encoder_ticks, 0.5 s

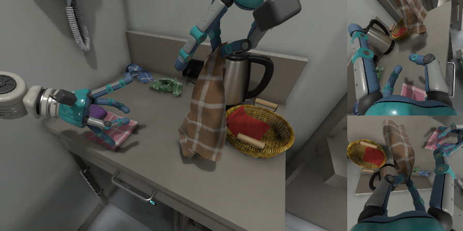R joints 90 33 -82 112 67 -71 54, 423 3 444, 35 23 -91, 59 70 41, 0, tips 0 -6 123, 75 0 122, 0 8 123, -75 0 122. L joints 1 28 -10 97 89 -58 22, 420 196 272, 38 -84 -38, -90 -43 6, 26, tips 0 20 123, 93 0 111, 0 -19 123, -96 0 109. Torso joints 558. Base. Head 13 41. Camera 158 18 530, 73 16 -66, 22 -98 0
3068,2425,1120,3322,2813,1244,2662,0,0,-6,123,75,0,122,0,8,123,-75,0,122,2058,2362,1940,3152,3058,1387,2295,26,0,20,123,93,0,111,0,-19,123,-96,0,109,558,0,0,2048,2190,2518

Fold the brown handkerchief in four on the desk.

3081,2397,1135,3319,2761,1197,2860,0,0,3,118,75,0,122,0,-5,116,-76,0,121,2026,2283,1983,3073,3213,1343,2063,26,0,19,123,96,0,108,0,-20,123,-97,0,109,559,0,0,2048,2192,2519
